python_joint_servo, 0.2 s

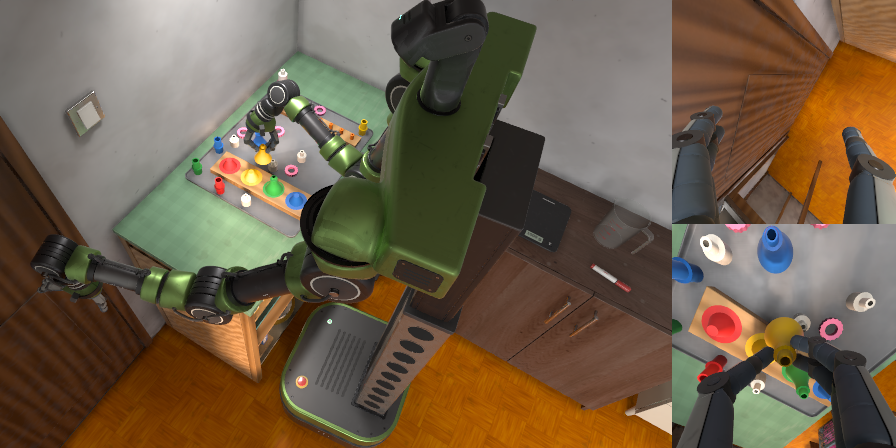R joints 19 7 103 31 -84 130, 533 -320 124, -1 -1 -100, -83 -56 1, 16, tips 0 -18 145, 12 16 147, -12 15 146. L joints 12 35 64 0 -111 0, 707 354 145, 47 10 -88, -86 -18 -48, 126, tips 0 75 145, 12 -74 147, -12 -74 147. Torso joints 718. Base. Camera 4 596 1325, 14 -53 -84, -92 -39 9
right.servo_j([0.336, 0.114, 1.792, 0.540, -1.463, 2.274])
right.gripper.move(0.016)
right.move_thumb(0.000, -0.018, 0.145)
right.move_index(0.012, 0.016, 0.147)
right.move_middle(-0.012, 0.015, 0.146)
left.servo_j([0.210, 0.619, 1.120, -0.002, -1.934, -0.001])
left.gripper.move(0.126)
left.move_thumb(0.000, 0.075, 0.145)
left.move_index(0.012, -0.074, 0.147)
left.move_middle(-0.012, -0.074, 0.147)
torso.move(0.718)
base.move(0.000, 0.000, 0.000)

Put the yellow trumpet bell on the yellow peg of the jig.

right.servo_j([0.214, 0.108, 1.800, 0.492, -1.406, 2.376])
right.gripper.move(0.001)
right.move_thumb(0.000, -0.014, 0.144)
right.move_index(0.012, 0.012, 0.146)
right.move_middle(-0.012, 0.012, 0.146)
